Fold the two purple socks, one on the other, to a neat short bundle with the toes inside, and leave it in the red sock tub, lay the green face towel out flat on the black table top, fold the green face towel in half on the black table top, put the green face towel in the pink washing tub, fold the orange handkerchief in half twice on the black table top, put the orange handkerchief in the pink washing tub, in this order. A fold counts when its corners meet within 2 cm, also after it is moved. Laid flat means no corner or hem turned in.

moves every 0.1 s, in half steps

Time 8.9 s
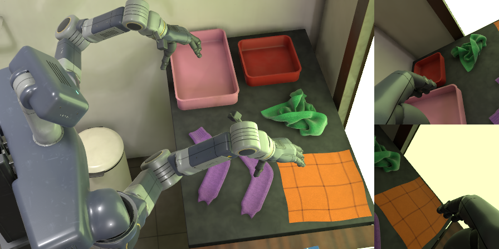C551 R543796451500600500590500544096t515488623i521606624m504606625r487607622l472604602e465795447 L479774533500600500410500456096t515512623i521394624m504394625r487393622l472396602e396763554

R499498497 L499498497
hold
R502492497501500498500
R508482498503502495500e509500497
R514470500508502491500e520502491
R519460500509502489500e527502489
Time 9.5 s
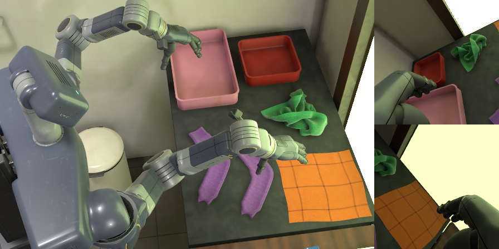C551 R546792451504600503590496543096t515488623i521606624m504606625r487607622l472604602e467795447 L479774533500600500410500456096t515512623i521394624m504394625r487393622l472396602e396763554

R522450500510502485500e531500485
R523440501511502483500e538500482
R525432502512502482500e543500478
R524426504513500480500e548500474
R521422504514500478500e552500467
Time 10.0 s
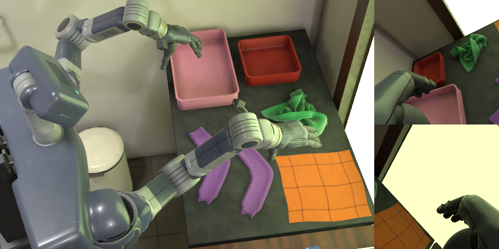C551 R553776453520597512588477541096t515488623i521606624m504606625r487607622l472604602e478795441 L479774533500600500410500456096t515512623i521394624m504394625r487393622l472396602e396763554

R517422504513498477500e554500461
R511424505510498478500e557498453
R507428504509496479500e558498447
R502436504508496481500e560496441
R498444503506496483500e558498433
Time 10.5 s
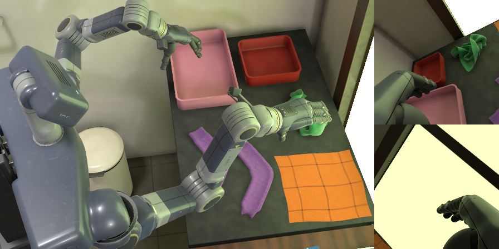C551 R556756455538590521581457540096t515488623i521606624m504606625r487607622l472604602e494794428 L479774533500600500410500456096t515512623i521394624m504394625r487393622l472396602e396764554

R494454501504494483500e556494425
R492466497503494485500e555492416
R492482495502496489500e550492409
R490498493499498494500e543488404
R489516491496498499500e536486401
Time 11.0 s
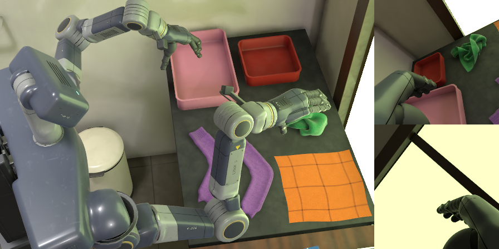C551 R555748456548585523574447542096t515488623i521606624m504606625r487607622l472604602e508791405 L479774533500600500410500456096t515512623i521394624m504394625r487393622l472396602e396763554

R489536488494498506500e528486399
R490554482492498512500e519486398
R490570475490500515500e510486401
R489580469490504520500e503486404
R489586462489506524500e497484410
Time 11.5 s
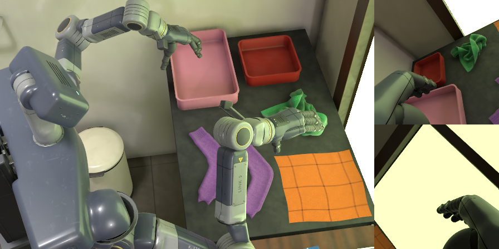C551 R552765450538591515579459546096t515488623i521606624m504606625r487607622l472604602e512787378 L479774533500600500410500456096t515512623i521394624m504394625r487393622l472396602e396764554

R488588456491508525500e491484415
R484588451491510525500e486484422
R482584450490512527500e485482428
R481578449492512526500e481486438
R480570451494512524500e480490446
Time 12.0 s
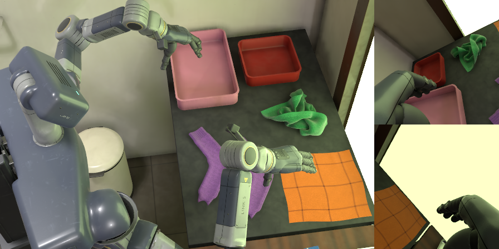C551 R548789437516599504590484540096t515488623i521606624m504606625r487607622l472604602e508783357 L479774533500600500410500456096t515512623i521394624m504394625r487393622l472396602e396763554

R479560455496512521500e482488455
R481548464495510518500e485490464
R484536470496508514500e489494476
R488524478498506511500e492496483
R493514488e495496490
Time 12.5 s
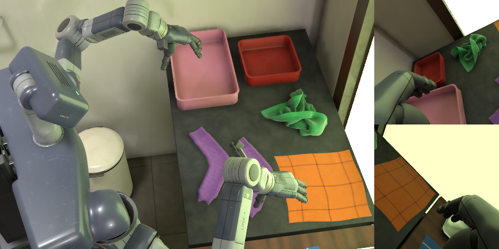C551 R543802428501600500595499532096t515488623i521606624m504606625r487607622l472604602e504781348 L479774533500600500410500456096t515512623i521394624m504394625r487393622l472396602e396764554

R496504495e498498496
hold
hold
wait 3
R497498498
hold
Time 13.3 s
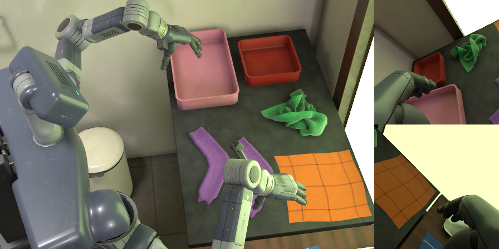C551 R542802427500600500595500531096t515488623i521606624m504606625r487607622l472604602e504781347 L479774533500600500410500456096t515512623i521394624m504394625r487393622l472396602e396764554

hold
hold
R498504499 L498504499
R498516499e502516504 L498516499e502518501
R498532499e504534505 L497532498e502536501
R498544499e502546504 L498544499e502546501
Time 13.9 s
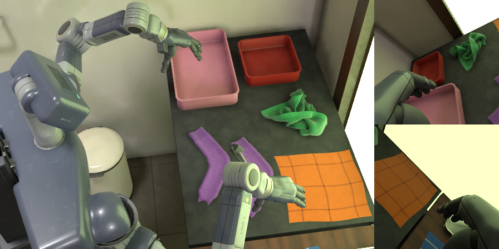C551 R542806427500600500595500531096t515488623i521606624m504606625r487607622l472604602e504785347 L479778533500600500410500456096t515512623i521394624m504394625r487393622l472396602e396768554

R498548499e501548503 L498548499e500548500
R498548499e501546503 L498548499e500548500
R498538499e502540504 L498538499e503542499
R498522499e504524505 L498522499e504526501
hold
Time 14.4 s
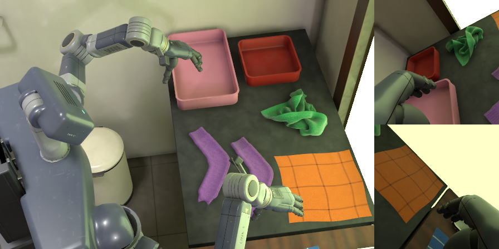C551 R542817427500600500595500531096t515488623i521606624m504606625r487607622l472604602e504796347 L479789533500600500410500456096t515512623i521394624m504394625r487393622l472396602e396779554

hold
R498500499500500500500
hold
R498500499
B500503499
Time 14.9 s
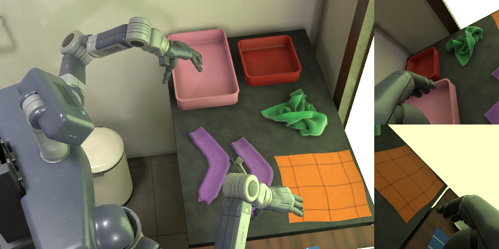C551 R542817427500600500595500531096t515488623i521606624m504606625r487607622l472604602e504796347 L479789533500600500410500456096t515512623i521394624m504394625r487393622l472396602e396779554

B502512496
B505527490
B508541485
B510551482
B511556481
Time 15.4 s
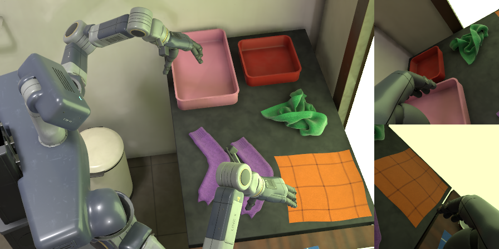C551 R538817437500600500596500528096t515488623i521606624m504606625r487607622l472604602e497796359 L479789545500600500408500460096t515512623i521394624m504394625r487393622l472396602e397779570

B511557480
B510554481
B508546484
B506535488
B504521492
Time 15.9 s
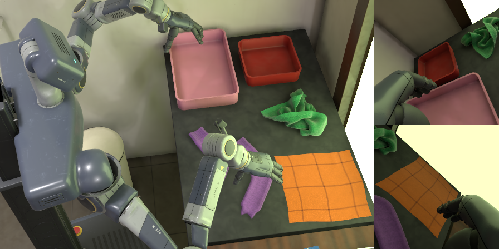C551 R531817456500600499598500521096t515488623i521606624m504606625r487607622l472604602e485796379 L480790568500600499406500466096t515512623i521394624m504394625r487393622l472396602e400779597

hold
hold
hold
hold
hold
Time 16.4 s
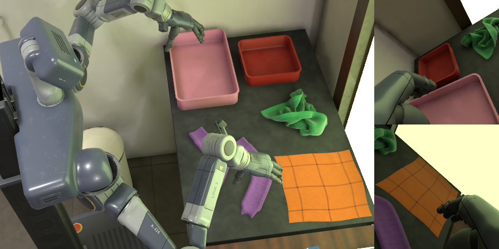C551 R531817455500600500598500521096t515488623i521606624m504606625r487607622l472604602e485796380 L480789567500600500406500466096t515512623i521394624m504394625r487393622l472396602e401779598

hold
hold
hold
R497506496502502501500t500501501i500499501m500498500r500498500l500499501 L508510484t500499500i500501500m500502500r500502500l500501501
R496512498503504499500t500510501i500490501m500490500r500490500l500493504 L520526470498502499500t500490501i500510501m500510500r500510500l500507504
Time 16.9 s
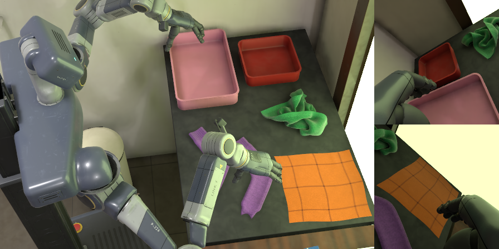C551 R531817456500600500598500521096t515488623i521606624m504606625r487607622l472604602e484797380 L480790568500600500406500466096t515512623i521394624m504394625r487393622l472396602e401779598

R499518497503506499500t500511501i500488501m500488500r500488500l500492504 L533538456496502498500t500489501i500513501m500512500r500512500l500508504
R499522497504508500500t500515501i500487500m500488500r500488500l501492504 L542546447496502498500t500485501i500514501m500512500r500512500l500508504
R497528496504510500500t500513500i500488500m500488500r500488500l501491504 L546554440496502498500t500487500i500512500m500512500r500512500l501509504e552516486
R497528496504510500500t500512500i500489500m500488500r500488500l500493503 L548556437496502498500t500488500i500510500m500512500r500512500l501507503
R497528496504510500500t500505500i500497500m500498500r500493500l500492502 L547556434495504497500t500495500i500502500m500502500r500507500l501508502
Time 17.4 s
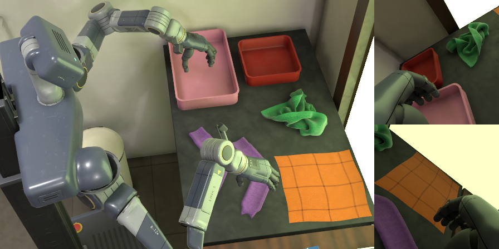C551 R531824455500600504599500513064t515508624i521586625m504587625r488587622l473591609e482802380 L493804553500600496405499468064t515492624i521415626m504413625r488413622l473409609e414784595

R497528496504510500500t501515499i500492500m500496500r500496500l500494501 L549558433495504497500t500485499i500508500m500504500r500504500l500506501
R497528496504510500500t500503500i500498500m500499500 L550558436496502498500t500497500i500502500m500501500r500502500e556522474
R497528496504510500500t500512499i500493500m500494500 L549558435496502498500t500488499i500507499m500505499
R496528496506512501500t499495500i500502500m500498500 L549558435495502497500t500505500i500498500m500502500
R496530496504512500500i500502500e487518498 L549558435495502497500i500498500
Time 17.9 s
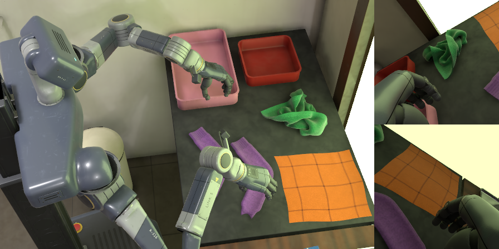C551 R531833455500600509600500503047t515519624i521579625m504582625r488583622l473585610e478808380 L507820535501600492404499471047t515481624i521421625m504417625r488417622l473415610e429791587

R497528496504510500500e487516498 L548558437496502496500
R496528498504510500500e487518500 L548556437496504496500
R497528496504510500500 L549556435495504497500
R497528496504510500500 L549556438
R497526496504510500500 L545554442496502498500e540522453
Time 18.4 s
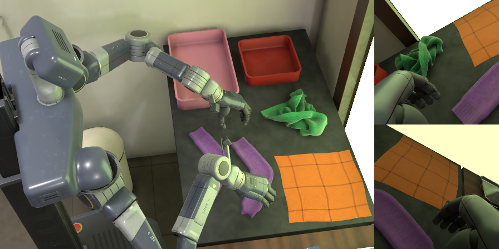C551 R531841454501599513600500493055t515512624i521582625m504583625r488583622l473585610e474814379 L521836517503599488404499474056t515488624i521418625m504417625r488417622l473415610e442799575

R496524498504508500500 L540548446495502497500e531516460
R496518500503506499500 L532538458e524514465
R497512501503504499500 L522526471e518510473
L510512485499500497500e509504487
R498500499500502500500
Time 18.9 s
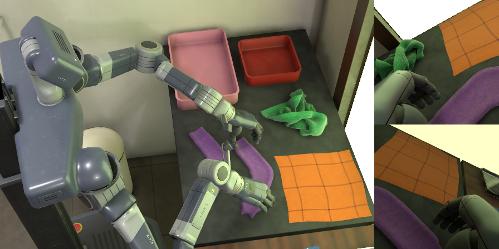C551 R530845454502599516599500488055t515512624i521582625m504583625r488583622l473585610e471817380 L528845507503599485403500475056t515488624i521418625m504417625r488417622l473415610e448801567

hold
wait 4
L497498501
hold
hold
R497514501t500505500i500495500m500491500r500492500l500493500 L497512501t500495500i500508500m500508500r500505500l500507500
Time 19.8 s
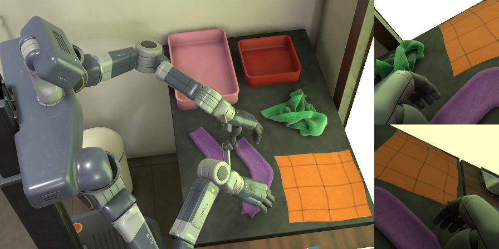C551 R530845454502599516599500487055t515512624i521582625m504583625r488583622l473585610e471817380 L529845507504599485403500475055t515488624i521418625m504417625r488417622l473415610e448801567

R496528500m500490500r500490500l500490500 L495526502i500510500m500510500l500510500
R496534500t500505500i500495500m500495500r500495500 L495534502t500495500i500505500m500505500r500505500
R496532500t500504500i500495500m500496500r500496500l500497500e487510498 L497534501t500496500i500504500m500504500r500505500l500503500
R496526500t500504500i500495500l500499500 L496528500t500496500r500505500l500501500
R497518501 L496516498
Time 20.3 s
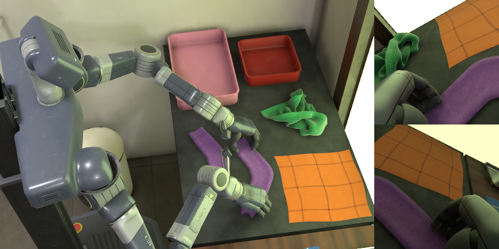C551 R530853453502599516599500487040t515519624i521574625m504573625r488574622l472576610e468820380 L528853507504599485403500475040t515482624i521427626m504426625r488425622l472424610e446806566

Rt501504500i500497500m500498500r500494500l500495500 L496510500t500497500i500503500r500506500l500505500
R496512503t501515497i500492498m500495499r500494500l500494500 Lt501487498i500508499m500504500r500507500l500507500
Rt502523494i500488497m500493499 Lt501479495i500512497m500507499
Rt501517496i500491498r500496500l500496500 Lt501484497i500509498r500505500l500504500
R495510502t501509498i500494499m500496500r500495500l500496500 Lt500490498i500507499m500505500r500505500l500505500
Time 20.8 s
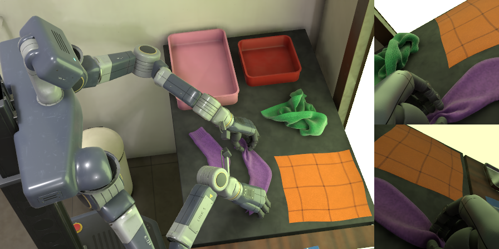C551 R531854453503599515599499487009t516540620i521562623m504565623r488569621l472569610e468821380 L528854507505599485403501475011t516462621i521439623m504434624r488433622l472432610e446806566

R493508501t501512496i499491498m500493499r500493500l500495500 Lt501487496i500509498m500507499r500506500l500505500
Rt501515494i499490497m500493499r500493500l500495500 L494504499t502483493i499512497m500508499r500506500l500505500
R492506503t501514494i500491497m500493499r500494500l500496500 Lt502484493i499511496m500508498r500505500l500504500
R490506502t502513494i500490497m500494499r500495501l500496500 L494502499t502485493i499512496m500507499r500505500l500505500
Rt502513494i500489497r500495501l500497500 L494502499i500513496m500506499r500504500
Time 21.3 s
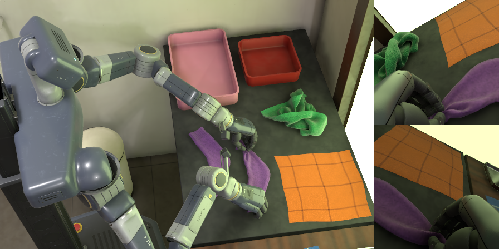C551 R530854453503599515599499487000t517544619i521559623m504559623r488561621l472562610e467821380 L528854507505599485403501475000t516457620i520442624m504441623r488441621l472439610e446806566

R493504501t502514494i499488497m500494499l500497500 L494502499t502484493i500514496m500506499r500504500l500504500
R493504501t502515493i499487496m500494499r500496500l500497500 L494500499t502483492i500515495m500506498r500503500
R493504501t502517493m500494499l500497500 L493500501t502481491i499515494m500507498r500504500l500503500
R493504501t502518492i500486495m500493498r500497500l500497500 L494500499i499516494l500503500
R493502501r500497500 L494500499
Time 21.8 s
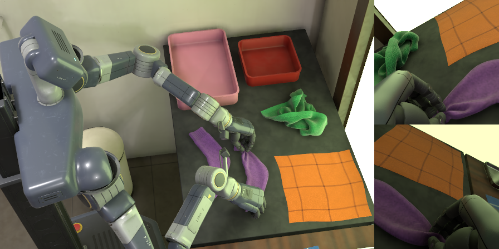C551 R529853453502599515599499487000t517544620i520559624m504556623r488556621l472557610e467821380 L527853507504599485403500475000t517457620i522443625m504444624r488446621l472444610e446806567

Rt502518491i500484494m501493498l501498500 Lt501480491m501507498r500502500l501502500
Rt502519491m501493498l501498500 Lt501479490i497517493
Rr500499500 Lm501507498r500502500l500502500
Ri499484494m500493498r500499500l500498500 Lt501478490i498518493
R497502501i499483494r500498500 L500498500m500508497
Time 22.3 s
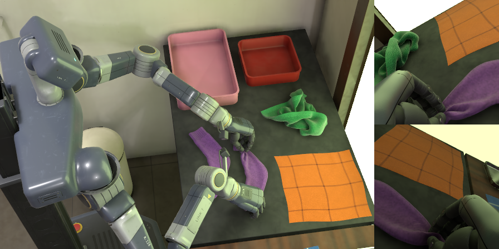C551 R529853453502599515599500487000t518544621i521558625m504555624r488553621l473555610e467821380 L526853507504599485403500475000t517457621i522443626m505445624r488449621l472447610e445806567

R497490501t501520490 L500486500i499519492r500501500l500501499
R500472500t501521490i499483493m501493497l500499500 L502470501t501477489m500509497r500502500l500502500
R498448504t501519491i498484494r500499500e524476501 L498448504t501482492i497516494m500507497e509474509
R489434508t500512496i498488496m500495499l500499500e532470503 L489434508t501490497i501512496m500505498r500502500e506466514
R461446520500498500500t499506498i499491497m500497499r500499500e523484507 L461446520t501493497m500504498e485480530
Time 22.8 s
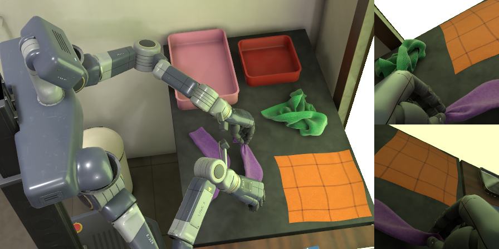C551 R528844454502599516599500487000t517544621i520558626m504554624r488551621l472554610e471817380 L526844507504599485403500475000t516457622i521443626m504445625r488451621l472449610e447802568

R430472532i500490497l500499500e513502513 L430472532500498500500t500492497m500505498l501501499e460500545
R413494539500496500500t499507498m500496499r500498500l500498499e508514520 L414494542500496500500t501488496i498512496m501506498r500501500e441514551
R410506540t499511496i499488496m500495498e505518525 L411508543499496502500t501485494i498513495l500501500e434522547
R419516533500498500500t499510496i499489496e502520523 L418518535t502482492i498515494m501507497e434524538
R429522525500498500500t499508497i499490496m501496498e497520519 L427522524500498500500t503478490i499517493m500508496r500501500l500501500e440522530
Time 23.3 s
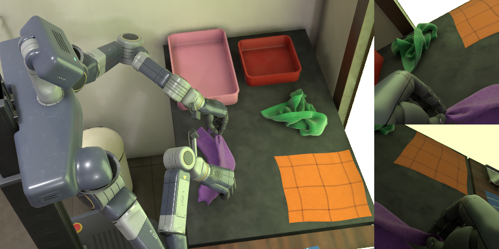C551 R505843464502599516599500490000t517543622i521558626m504553625r488549621l472551609e473820385 L503843518505599485404500472000t516457623i521445626m504446626r488452621l472450609e431805581

R441528511 L440528512t503479490
R452534503 L452534503t501487495i499512496m500506498
R463530497 L463532497t501492497i497507497m501505498r500501500
R475522496 L475524496
R486512497 L486512497i498507497m501506497
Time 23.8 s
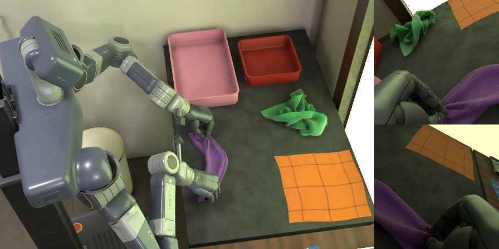C551 R495850464502599516600500490000t517543622i521558626m504554625r488549621l472551609e468824384 L493850518505599485404501472000t515454622i521448625m504446626r488453621l473451609e421811583

Rm500496498 L496504500
hold
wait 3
Rt499505498i500492497m500498499r499502501l499502501 L498498499t501495498i499506498m500504498r499497501l499498501
R498498499t498491501i500504500m500510501r499509501l498512503 L498496499t500509502i500493501m500492500r499488502l498490502
R498496499t498474503i500519501m500522501r499528502l498526502 Lt500526503i500477501m500479500r498472502l498474502
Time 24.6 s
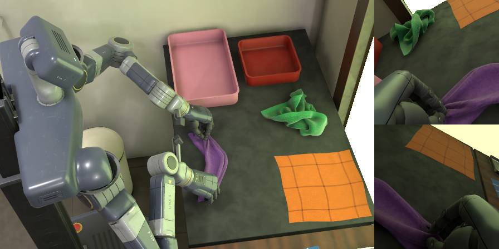C551 R495850464502599516600500490000t517542622i521558625m504555625r487552622l471554610e468824384 L493850518505599485404500472000t515455622i522447626m504445626r487450622l472448610e421811583

R499494502t498468502i500525500m500526500r499529500l500528500 L497494501t501529503i500473500m500475499r499473500l500472500
R499484502i500521500m500518500r501521499l501520499 L497482501t500525501i499480499r501481499
R498472499500498500500i500511499m500511499r501509499l501511498 L497472501i499489499m500490499r502492498
R496468498498490499500r501506499l502506499 L496466503501508498500r501493499l501494499e504476511
R496470498499482497500 L494464508503518499500
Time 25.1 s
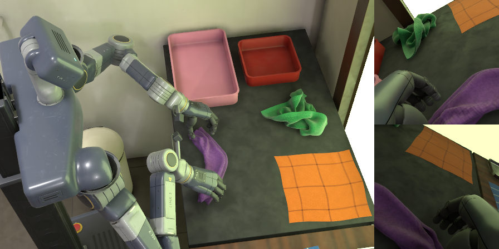C551 R495845464501599516600500493057t515511624i521584626m504582625r488581622l471584610e470824385 L493845518505599485404501474052t515487625i521420625m504419625r488422622l472419610e422808584

R496480498497474496500t500499500e503474472 L489472512503526499500
R498490499497470496500m500501500e495470462 L487482513502532496500r500499500
R496498498497466496500 L487486516503534495500
R496500498497466496500 L487488518504534496500
R496500498498466495500 L485490517504534497500
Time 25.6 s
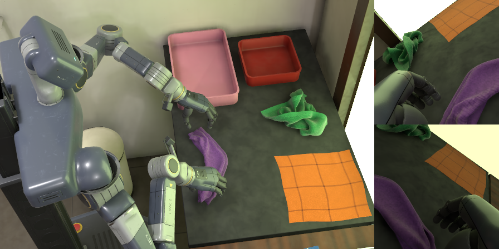C551 R495843464500599513598497518059t515510624i521584626m504584625r488584621l473586610e468816376 L490840522504599487400504499054t515487624i521419625m504419625r487418622l472417609e413802591

R498500499498466495500 L486492515504536497500
R496500498497464496500 L487492516504536497500e466472519
R497500496497464496500 L487490516504534497500e469470518
R497500496498466495500 L487490518504534497500
R496500498498466495500 L485490517504534496500
